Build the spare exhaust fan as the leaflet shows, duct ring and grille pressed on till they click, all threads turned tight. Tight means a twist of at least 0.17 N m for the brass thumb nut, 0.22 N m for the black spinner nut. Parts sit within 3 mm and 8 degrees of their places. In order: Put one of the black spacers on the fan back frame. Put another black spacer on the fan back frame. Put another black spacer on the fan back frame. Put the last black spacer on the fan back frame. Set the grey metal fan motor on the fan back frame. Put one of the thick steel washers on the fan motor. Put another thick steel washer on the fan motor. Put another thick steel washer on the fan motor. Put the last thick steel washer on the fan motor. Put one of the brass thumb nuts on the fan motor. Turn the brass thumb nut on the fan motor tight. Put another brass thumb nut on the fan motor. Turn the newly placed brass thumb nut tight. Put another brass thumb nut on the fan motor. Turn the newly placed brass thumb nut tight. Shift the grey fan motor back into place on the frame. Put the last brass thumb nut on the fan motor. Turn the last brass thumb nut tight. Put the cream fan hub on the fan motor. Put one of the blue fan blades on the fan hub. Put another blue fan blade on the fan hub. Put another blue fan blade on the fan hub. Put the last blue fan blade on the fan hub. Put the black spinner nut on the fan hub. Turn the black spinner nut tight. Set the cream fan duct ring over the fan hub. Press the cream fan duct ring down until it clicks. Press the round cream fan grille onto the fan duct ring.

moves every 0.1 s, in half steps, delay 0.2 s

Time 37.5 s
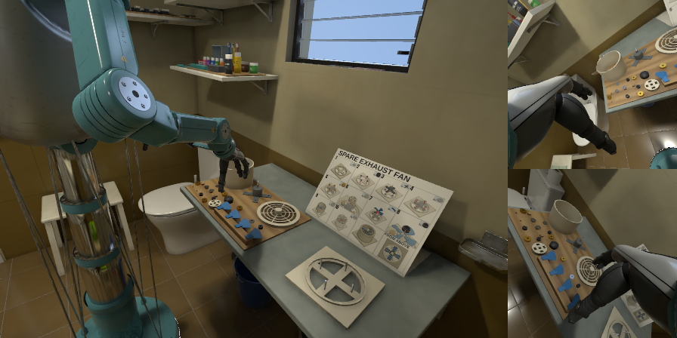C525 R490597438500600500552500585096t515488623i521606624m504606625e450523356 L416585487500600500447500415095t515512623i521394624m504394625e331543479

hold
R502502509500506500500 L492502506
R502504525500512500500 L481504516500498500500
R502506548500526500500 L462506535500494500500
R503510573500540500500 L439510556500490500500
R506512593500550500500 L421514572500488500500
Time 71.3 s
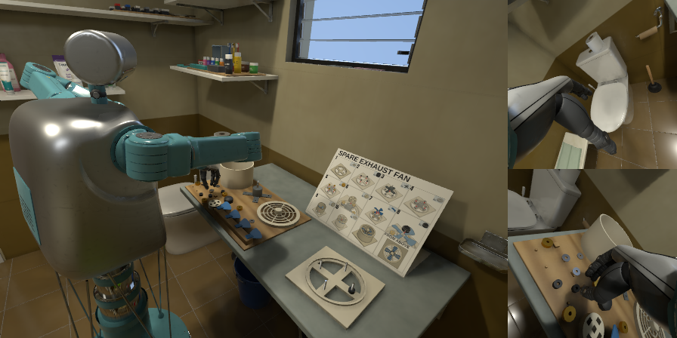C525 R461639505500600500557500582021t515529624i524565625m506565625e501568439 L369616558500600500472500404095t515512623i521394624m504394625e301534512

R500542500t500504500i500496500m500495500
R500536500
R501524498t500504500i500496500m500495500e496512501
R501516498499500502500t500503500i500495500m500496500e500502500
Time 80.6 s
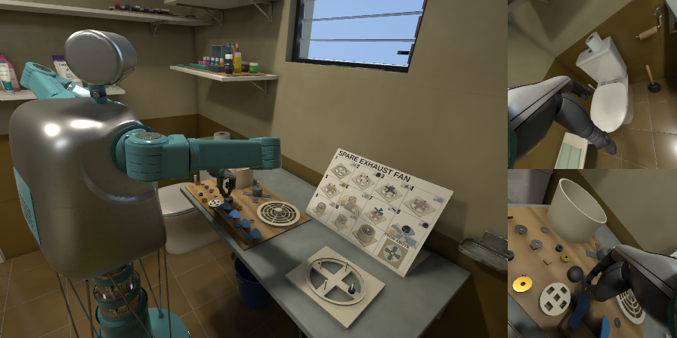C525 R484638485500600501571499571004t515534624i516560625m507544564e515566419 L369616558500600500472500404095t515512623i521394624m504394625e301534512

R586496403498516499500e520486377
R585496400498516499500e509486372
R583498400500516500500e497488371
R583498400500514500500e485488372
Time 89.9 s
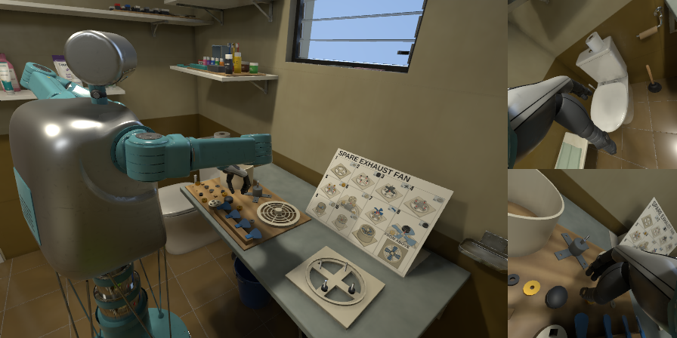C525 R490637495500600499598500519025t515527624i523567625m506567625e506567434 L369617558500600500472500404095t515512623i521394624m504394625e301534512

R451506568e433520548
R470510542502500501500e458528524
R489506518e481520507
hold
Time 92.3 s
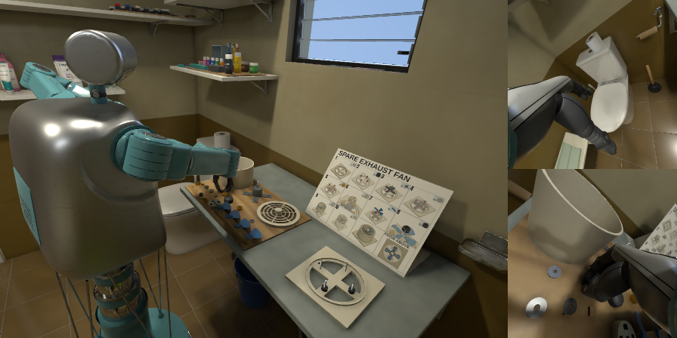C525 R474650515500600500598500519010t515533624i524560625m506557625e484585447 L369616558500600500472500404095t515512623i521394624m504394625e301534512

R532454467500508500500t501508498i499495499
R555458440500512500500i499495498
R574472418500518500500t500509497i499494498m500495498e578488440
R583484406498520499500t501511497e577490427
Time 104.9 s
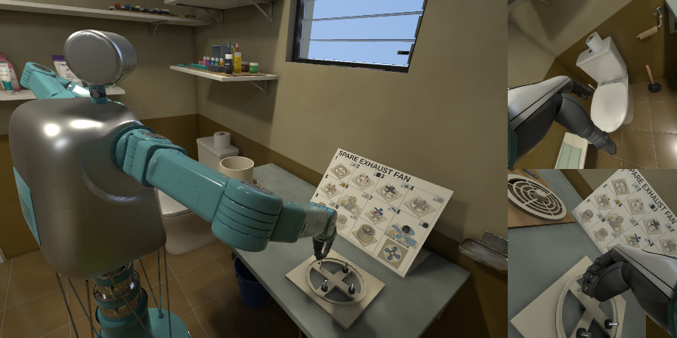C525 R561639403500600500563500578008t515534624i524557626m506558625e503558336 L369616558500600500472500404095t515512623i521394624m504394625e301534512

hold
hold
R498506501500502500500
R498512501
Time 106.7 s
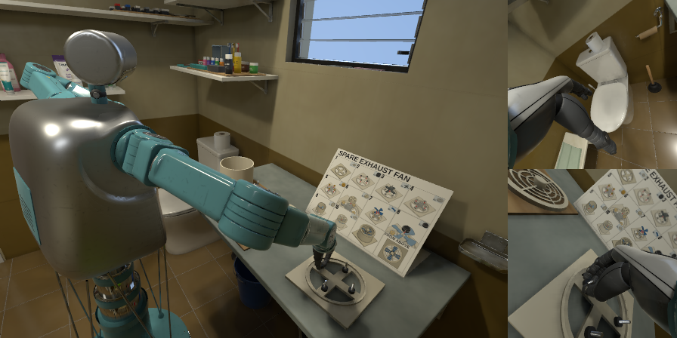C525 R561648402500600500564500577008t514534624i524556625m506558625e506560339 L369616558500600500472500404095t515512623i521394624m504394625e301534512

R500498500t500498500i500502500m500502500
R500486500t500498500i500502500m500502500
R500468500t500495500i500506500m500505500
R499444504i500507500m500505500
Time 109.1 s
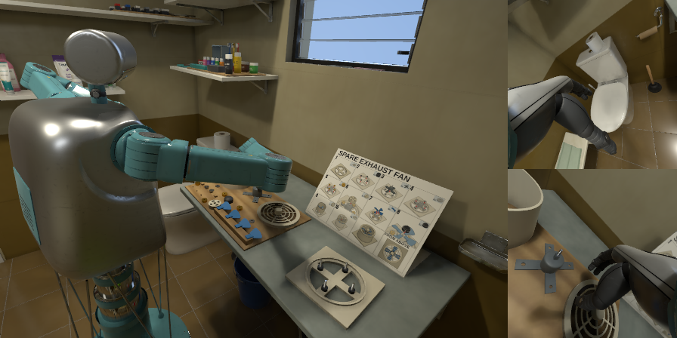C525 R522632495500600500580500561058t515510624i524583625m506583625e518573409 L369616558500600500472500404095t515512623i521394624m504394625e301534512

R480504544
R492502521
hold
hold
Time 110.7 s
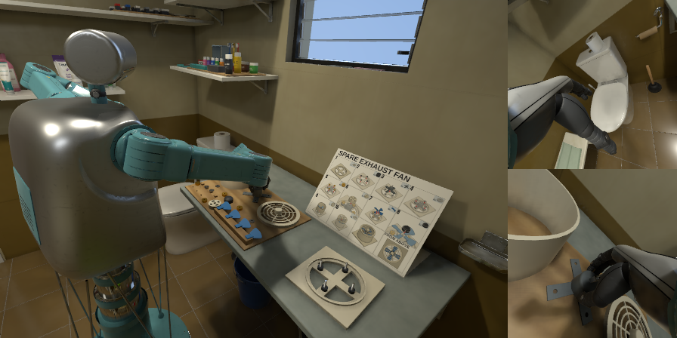C525 R515645512500600500582500558043t515518624i524575625m506575625e507580426 L369616558500600500472500404095t515512623i521394624m504394625e301534512

R500500500t500501500i500499500m501500500
Rt501512498i499496499m500497499
Rt501523496i499492498m500493498
Rt502528493i499488497m499489496
R502492501t502526493
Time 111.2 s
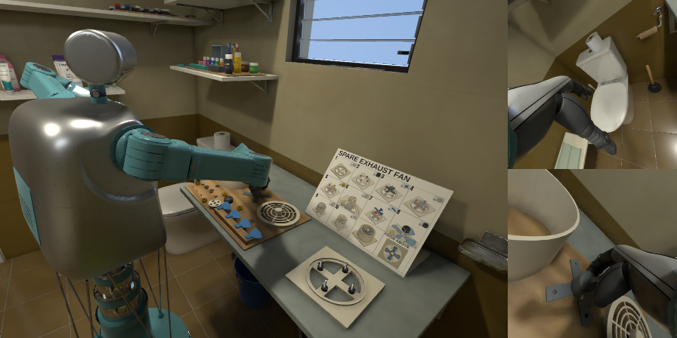C525 R515645512500600500582499558040t515517624i524573626m507573625e508580426 L369616558500600500472500404095t515512623i521394624m504394625e301534512

R502476501t502526493i498486497m499487496
R503454495500502500500m500487496
R507434481500504500500
R521438454499508502500
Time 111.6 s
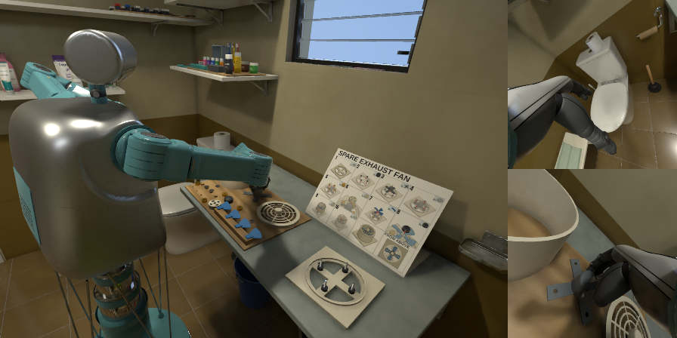C525 R515643512500600500582500558037t515520624i524573625m506572625e508579426 L369617558500600500472500404095t515512623i521394624m504394625e301534512

R538458421500514500500e541476430
R549482395500518500500e543484410
R551492387500518500500e536488402
R551494385499518502500e529490400
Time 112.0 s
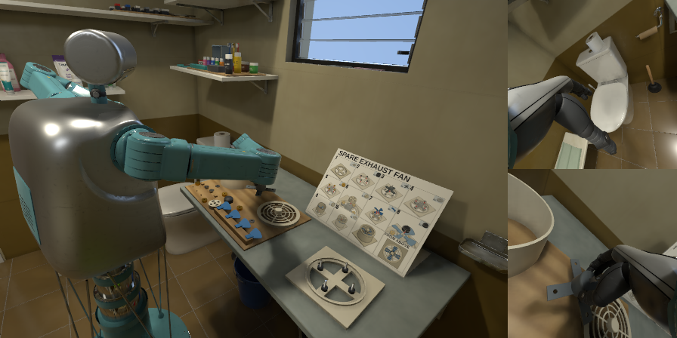C525 R519632502500600500585499553037t515520624i524572625m506572625e514574418 L369617558500600500472500404095t515512623i521394624m504394625e301533512

R551496385498520501500e521490398
R551496385498520501500e514486400
R551496387500518500500e506484400
R551498387500518500500e500484401
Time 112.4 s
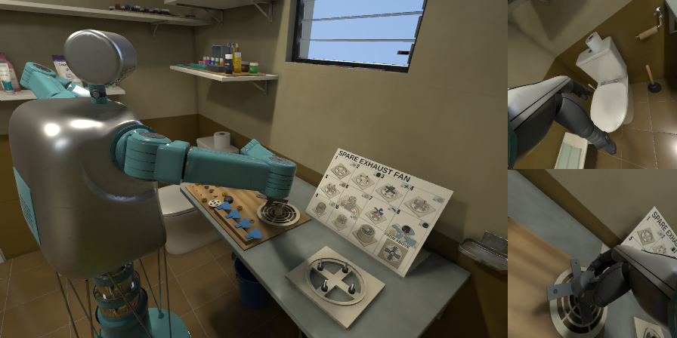C525 R530631479500600501591500541037t515520624i524572625m506572625e521572396 L369617558500600500472500404095t515512623i521394624m504394625e301533512

R551498387500520500500e493482403
R551498385498520501500
R551498387498518499500
R551500387500518500500
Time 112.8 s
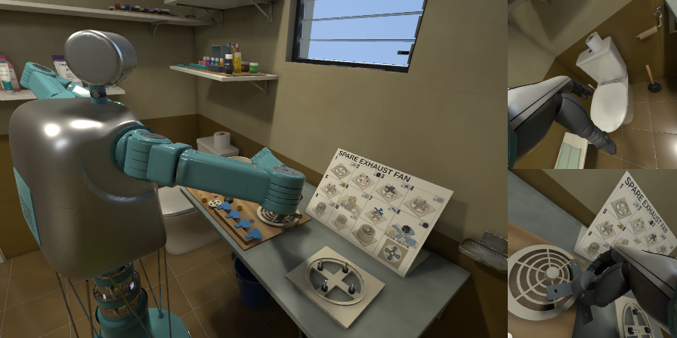C525 R541631455500600501596499528037t515520624i524572625m506572625e521569375 L369617558500600500472500404095t515512623i521394624m504394625e301534512

R551500387500518500500
R553498386498520499500
R551500387498520499500
R551502387500520500500
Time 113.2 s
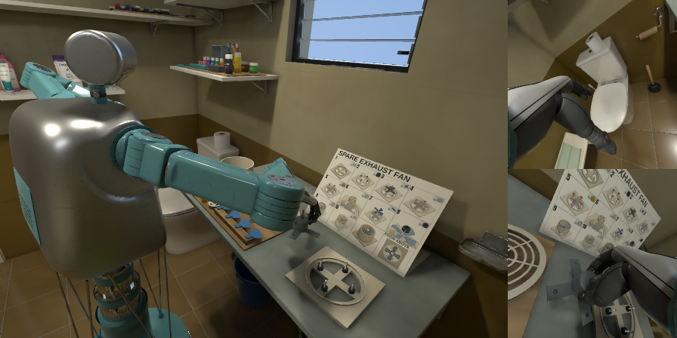C525 R552631431500600501599500515037t515520624i524572625m506572625e516565356 L369616558500600500472500404095t515512623i521394624m504394625e301533512

R551504387500518500500
R547502395500518500500
R538502411500516500500
R530500435498512499500
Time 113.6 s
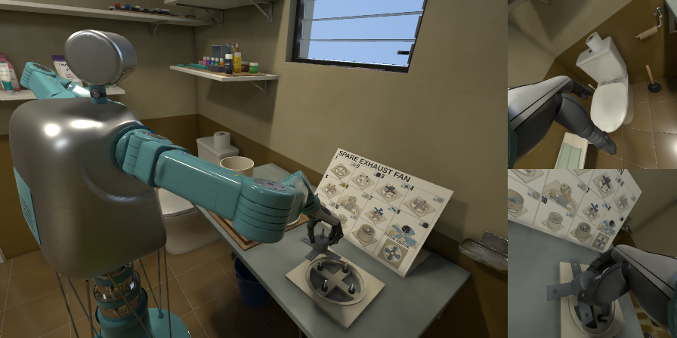C525 R563631407500600500600500501037t515520624i524572625m506572625e509560343 L369616558500600500472500404095t515512623i521394624m504394625e301533512

R520500458498506499500
R511502476500504500500
R505504489
hold
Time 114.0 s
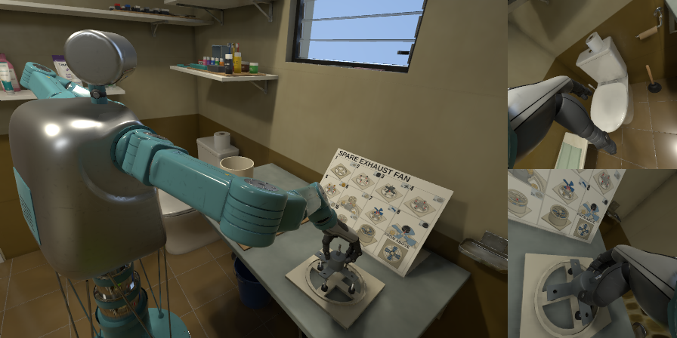C525 R570632393500600500600500492037t515520624i524572625m506572625e505557338 L369616558500600500472500404095t515512623i521394624m504394625e301533512

R500500500
hold
hold
hold
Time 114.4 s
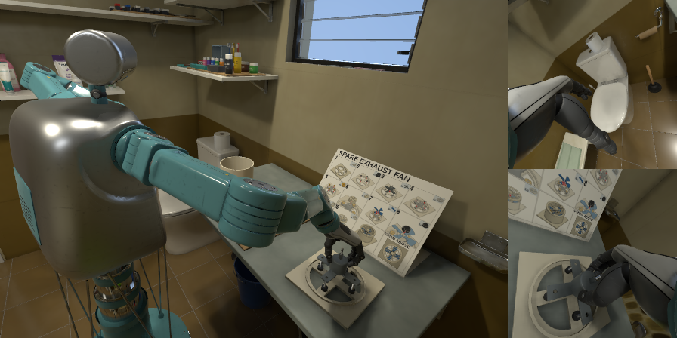C525 R570633391500600500600500491037t515520624i524572625m506572625e505557338 L369616558500600500472500404095t515512623i521394624m504394625e301534512

R498506501501500498500
R498514501
R498520499499500498500
R500522500
R500524500500500500500
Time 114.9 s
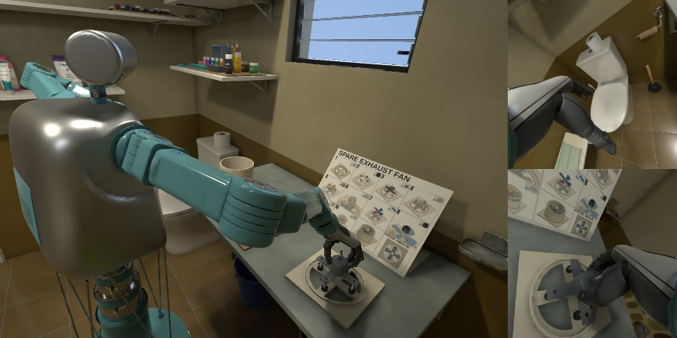C525 R570635391501600500600499491037t515520624i524572625m506572625e505558338 L369616558500600500472500404095t515512623i521394624m504394625e301534512

R500522500
R498514499
hold
hold
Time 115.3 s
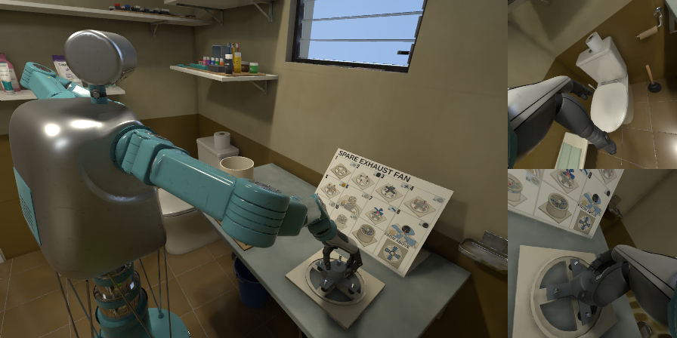C525 R570640391501600500600499491037t515520624i524572625m506572625e507559340 L369616558500600500472500404095t515512623i521394624m504394625e301534512

hold
hold
R500500500501500498500t502520495i499489497m500490497
R499502502t501507499i500496499m500497499
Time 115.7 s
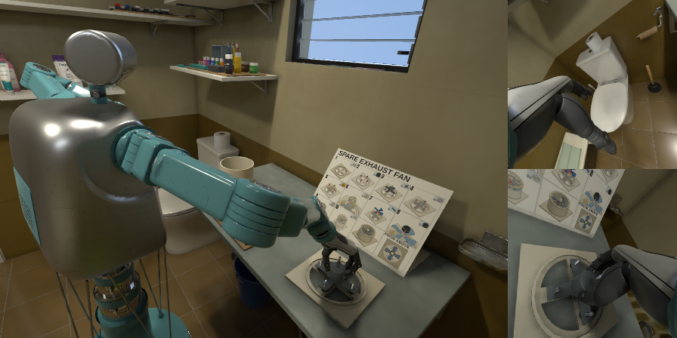C525 R570641391501600500600499491037t515520624i524572625m506572625e507559340 L369616558500600500472500404095t515512623i521394624m504394625e301534512

R499502502499498498500t500499500i500501500m500501500
R500498500t500499500i500501500m500501500
R498488499t500499500i499502500m500502500
R498472499t500498500i500502500m500502500
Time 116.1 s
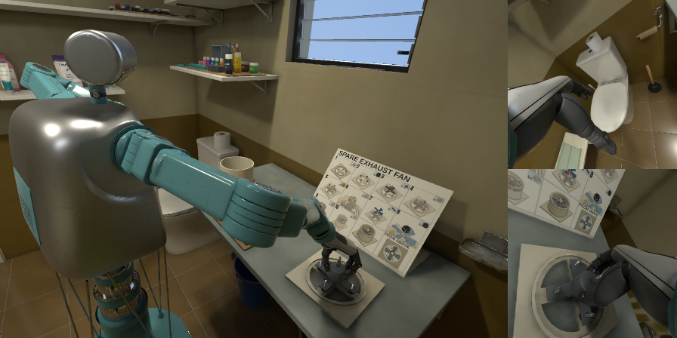C525 R570641391503600499600497492041t515518624i524574625m506573625e507559340 L369616558500600500472500404095t515512623i521394624m504394625e301533512

R500450500t500495500i500506500m500505500
R500434500m500505500
R500442500m500504500
R501460498t500499500
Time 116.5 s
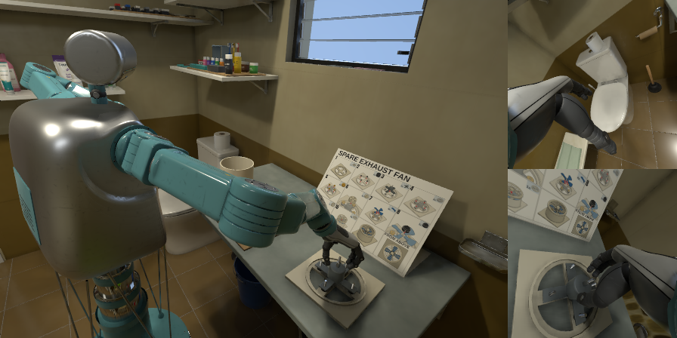C525 R570633391503600499600497492048t515515624i524578625m506577625e505558338 L369616558500600500472500404095t515512623i521394624m504394625e301534512

R500482500
hold
hold
R500500500
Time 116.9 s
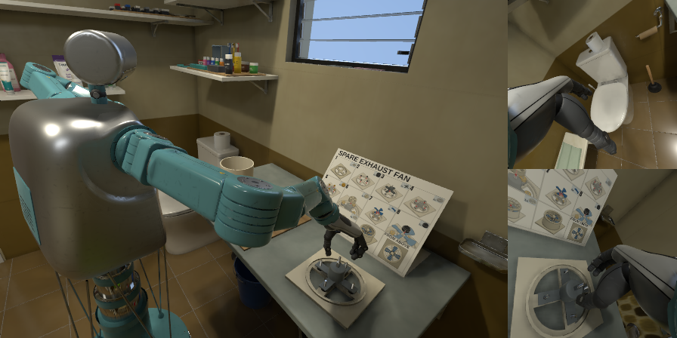C525 R570626391503600499600497492052t515513624i524580625m506580625e503556336 L369617558500600500472500404095t515512623i521394624m504394625e301534512

Rt500498501i499504501m500496498
Rt500490501i497512501m499479488
Rt500481500i494518500m499467469
Rt500479498i494518498m500471460
Rt500485497i494513497m501485467
hold
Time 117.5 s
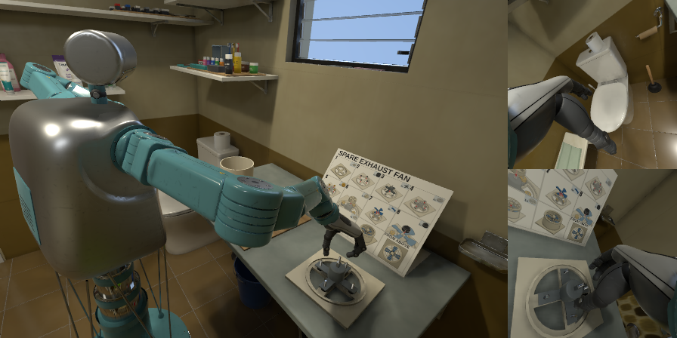C525 R570626391503600499600497492057t515503625i521592627m505558611e504556336 L369616558500600500472500404095t515512623i521394624m504394625e301534512

Rt500497499m500498493
Rm500500495
hold
hold
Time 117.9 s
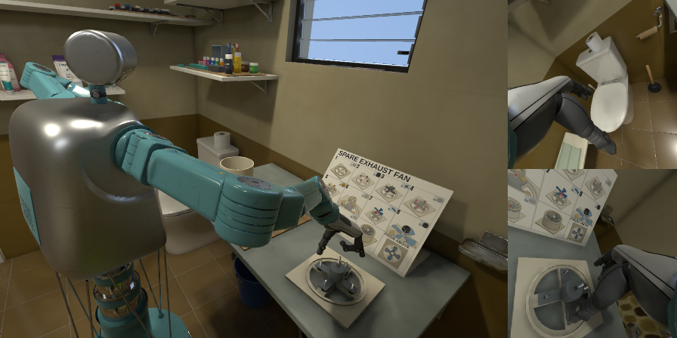C525 R570626391503600499600497492071t515488623i515605624m506543578e504556336 L369616558500600500472500404095t515512623i521394624m504394625e301534512

Rm500500499
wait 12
R508500508500482500500t500510502i500490502
R516500519500464500500t500516501i500485501
R519498530500446500500t500516499i500485497
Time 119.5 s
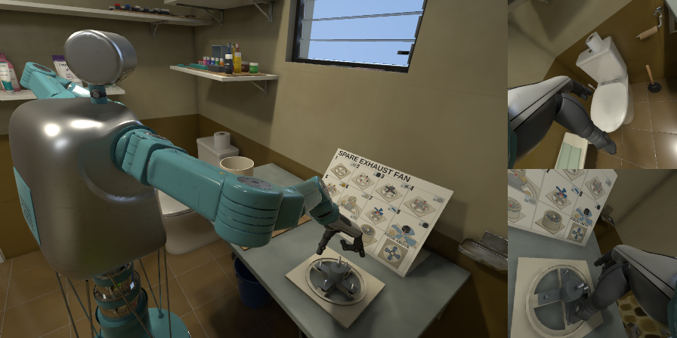C525 R570626391503600499600497492072t515488623i515605624m506543574e504556336 L369616558500600500472500404095t515512623i521394624m504394625e301534512

R516498540500434500500t500512493i500488491
R505496551502426501500t501512485i501489484
R490496560502424501500t501510485i501489486
R461492570500428500500t501509489i501490492
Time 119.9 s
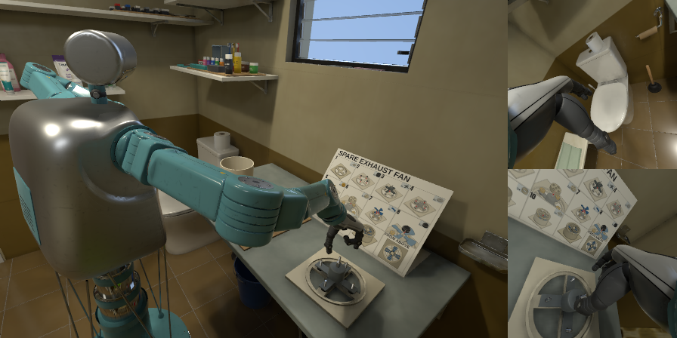C525 R573626397502600500596498528044t515506622i515586621m506543574e504556337 L369616558500600500472500404095t515512623i521394624m504394625e301534512

R434490578500434500500t500509496i500495499
R417494579500440500500t500504498i500499499m500500499
R413498578500444500500i500498499m500501500
R411502578499446502500t501502499i501497499m500501500
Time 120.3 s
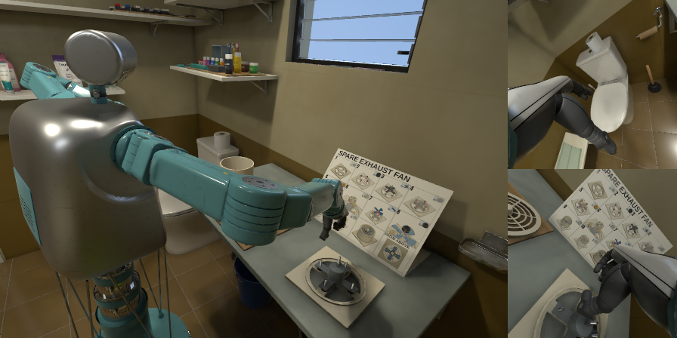C525 R566625411501600501570498572025t516519607i516573608m506543574e506557339 L369616558500600500472500404095t515512623i521394624m504394625e301534512

R411504578499446502500m500500501
R411508578499446502500t500503500i500498500
R413514576499448502500i500496499m500499499e529516539
R416524575500448500500t500505499i501493498m500500497
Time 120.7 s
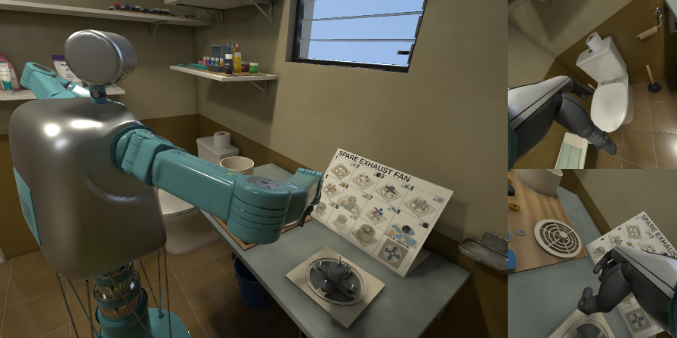C525 R547625428501600501536498593021t517522606i517571607m506544574e508559342 L369616558500600500472500404095t515512623i521394624m504394625e301534512

R416530575500448500500t500499500i500499500m500500499
R417544571498450501500t500499500i499503501m500500501
R421548570499452502500
R424552567500456500500
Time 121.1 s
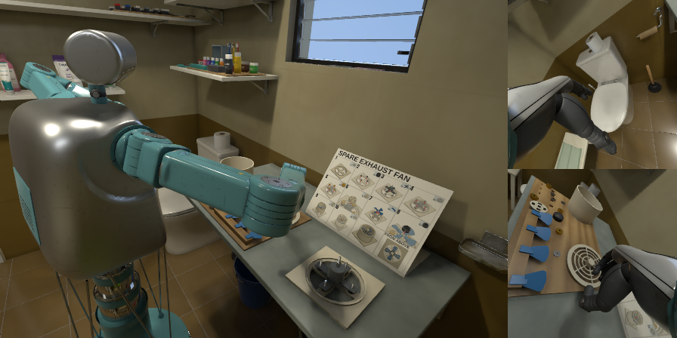C525 R529629444500600501498499600015t517525606i518566606m506544573e514563352 L369616558500600500472500404095t515512623i521394624m504394625e301534512

R430552562500458500500e519534576
R446542546500468500500
R467528531500480500500
R484514512500490500500
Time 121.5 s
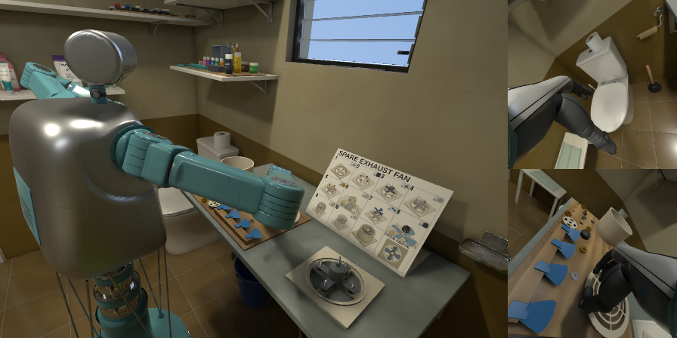C525 R513640457500600500466500594018t516523606i517570608m506543574e519571368 L369617558500600500472500404095t515512623i521394624m504394625e301534512

hold
R500500500
hold
hold
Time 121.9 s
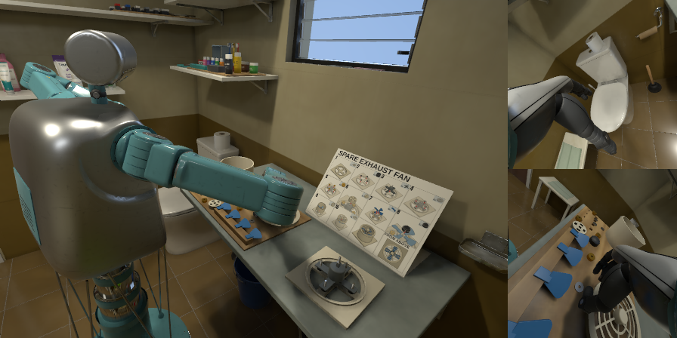C525 R508644461500600500457500590018t516523606i517570608m506543574e520573373 L369616558500600500472500404095t515512623i521394624m504394625e301533512

R500512500
R500526500
R500538500
R502542501
R500536500
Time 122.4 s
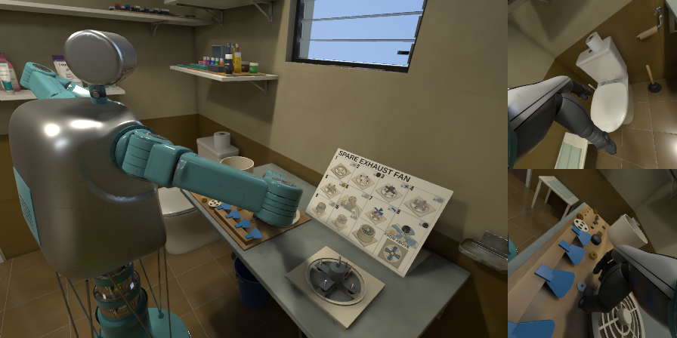C525 R508647461500600500457500590018t516523606i517570608m506543574e520575374 L369616558500600500472500404095t515512623i521394624m504394625e301533512

R500528500t501502500i501497500
R500518500t501505500i501495500
R500510500
Ri500495500
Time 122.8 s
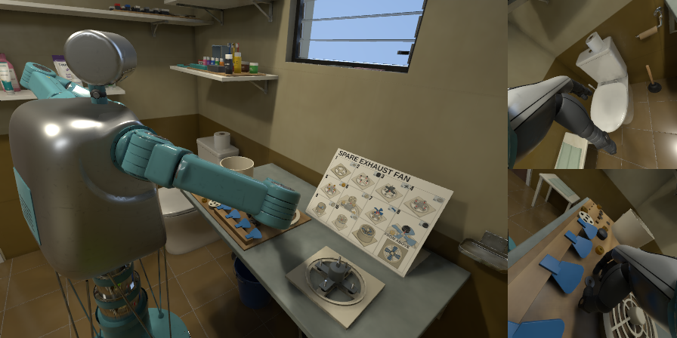C525 R508654461500600500457500590017t517524606i517569608m506543574e519578375 L369616558500600500472500404095t515512623i521394624m504394625e301534512

Rt500502500i500496500
Ri500496500
Rt500502500i500496500
Rt500503500i500496500
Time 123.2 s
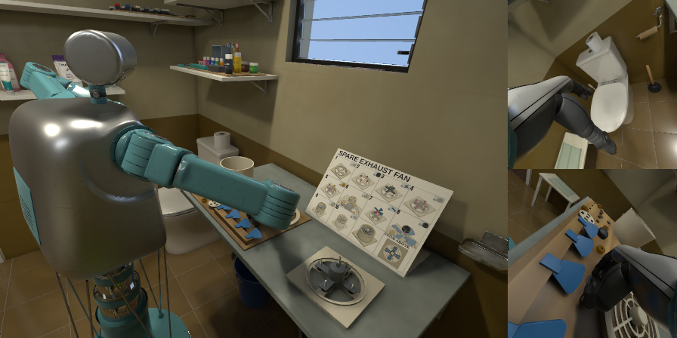C525 R508655462500600500457500590009t517529606i518563607m506543574e519579375 L369616558500600500472500404095t515512623i521394624m504394625e301533512

Rt500500499i500499500
Rt500502499i500498499m500500498
R501494498m500500497
R500478500t501504499i501496499m500500497
R502452501500502500500i501495498m500500497
R505428497t500504498m500500497
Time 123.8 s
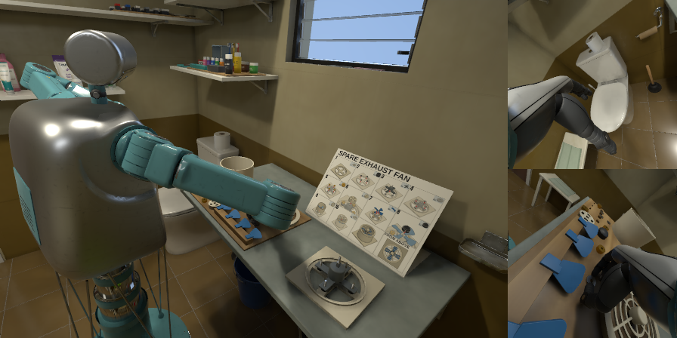C525 R508655461500600500457500590008t517530606i518562608m506543572e519578375 L369617558500600500472500404095t515512623i521394624m504394625e301534512

R511414489500506500500m500500497e503456472
R518414480500510500500
R533424461500518500500m500500497
R554440436500528500500
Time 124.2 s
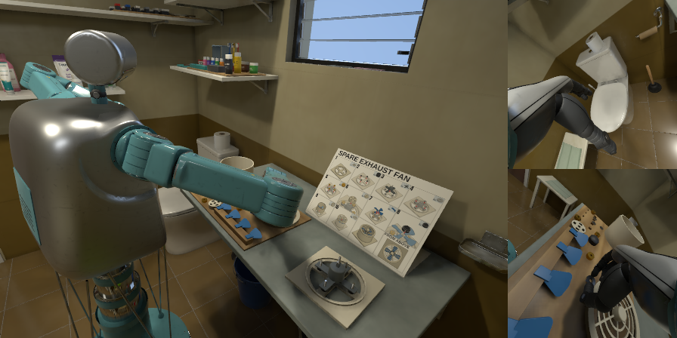C525 R509641460500600500459500591008t518530607i518562608m506543569e520572371 L369616558500600500472500404095t515512623i521394624m504394625e301533512

R572458418499538502500m500500497
R579478407499544502500
R584492404500544500500m500501498
R585498405500544500500
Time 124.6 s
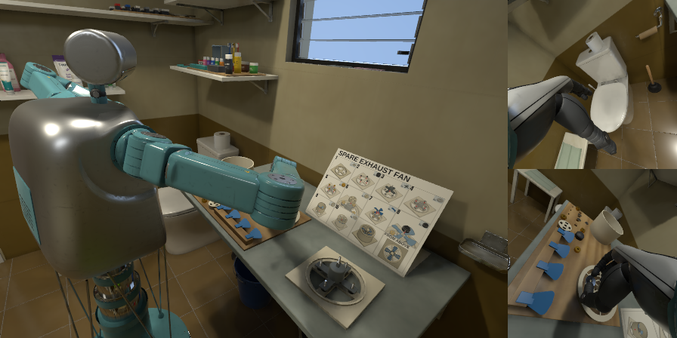C525 R520628448500600500477500597008t518530607i518562608m506543566e516564357 L369617558500600500472500404095t515512623i521394624m504394625e301534512

R584500402500546500500
R584500402498546499500
R584500402498546499500
R585500405500544500500
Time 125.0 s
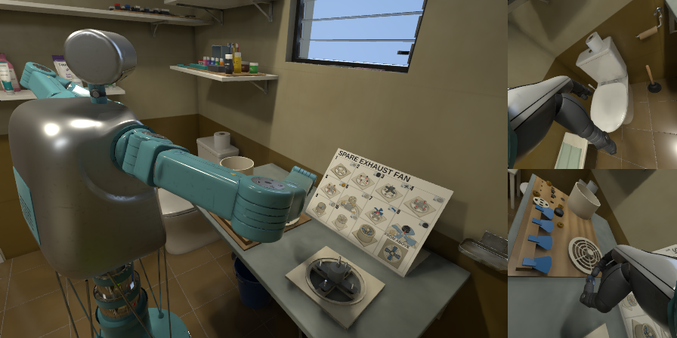C525 R538627428500600501510499599008t518530607i518562608m506544564e508559342 L369616558500600500472500404095t515512623i521394624m504394625e301533512

R584502402500544500500e478492473
R584504402498546499500e482498481
R584506404498546499500
R584508404501544498500
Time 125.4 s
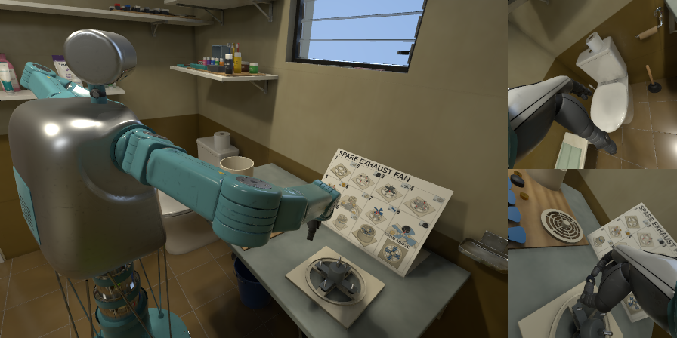C525 R556627408499600501542500591008t518530607i518562608m506544564e502555335 L369617558500600500472500404095t515512623i521394624m504394625e301534512

R575520414501540498500
R560534431498532499500
R542548453498522499500
R524558471498514499500
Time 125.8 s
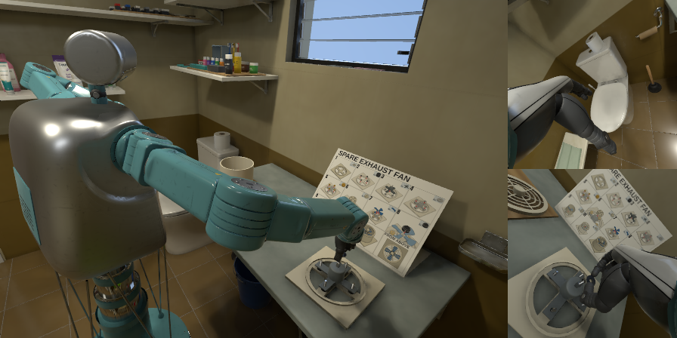C525 R573629388500600501568499573008t518530607i518562608m506544564e501555334 L369616558500600500472500404095t515512623i521394624m504394625e301533512

R512552487
R505540495499502498500
R502524499
R500514500500500500500
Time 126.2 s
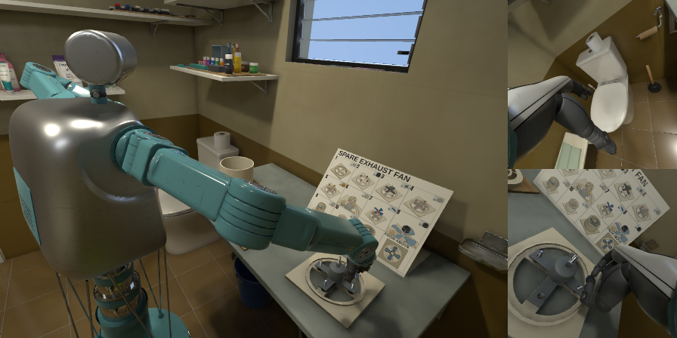C525 R579640381499600500576500565008t518530607i518562608m506544564e505558338 L369616558500600500472500404095t515512623i521394624m504394625e301533512

R498508499
hold
hold
hold
